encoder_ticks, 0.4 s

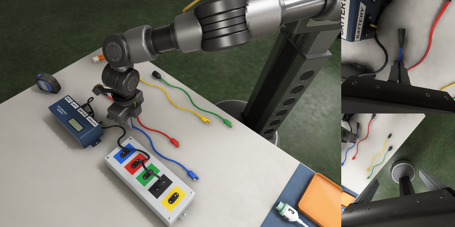R joints 147 -8 -133 100 -28 47 -157, 457 4 337, 0 0 -100, 0 -100 0, 110. L joints 89 12 -128 49 -59 24 -90, 662 252 13, 0 0 -100, -70 -72 0, 4. Torso joints 778. Camera 648 705 660, -16 -58 -80, -98 22 3
3722,1959,535,3191,1728,2587,262,110,3064,2181,591,2603,1376,2317,1022,4,778

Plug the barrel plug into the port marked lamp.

3722,1959,535,3192,1728,2587,262,110,3063,2179,592,2598,1375,2318,885,7,778
